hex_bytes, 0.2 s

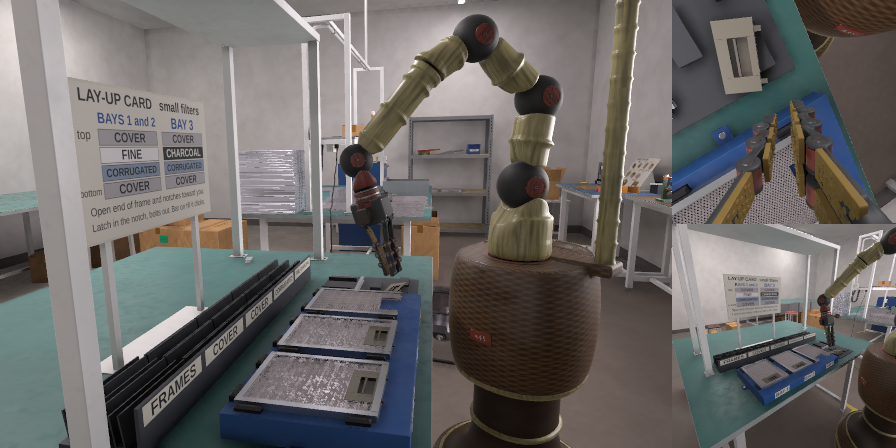R 131 300 1070, 30 95 -7, 77 -28 -58, 13. Base. Camera 1152, 0 17 98, 100 2 0

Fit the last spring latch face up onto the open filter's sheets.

91E6F886980081C792E62800800800
